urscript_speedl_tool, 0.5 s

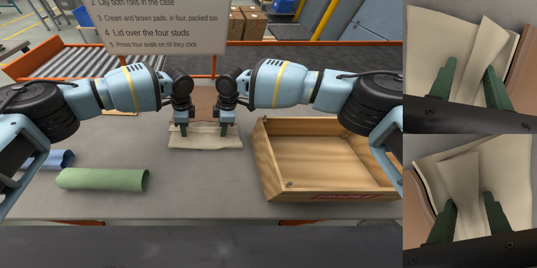R 86 457 365, 0 100 -9, 0 -9 -100, 36. L -69 457 366, -1 100 -7, -1 7 100, 36. Base. Head 0 53. Camera 477, 0 80 60, 100 0 0

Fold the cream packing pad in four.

speedl(in_tool([0.000, -0.057, -0.013, 0.10, 0.00, 0.00]), a=5) # right
rq_move(171) # right
speedl(in_tool([0.000, 0.056, -0.013, -0.10, 0.00, 0.00]), a=5) # left
rq_move(171) # left
set_base([0.000, 0.000, 0.000])
set_head([0.00, 0.00])
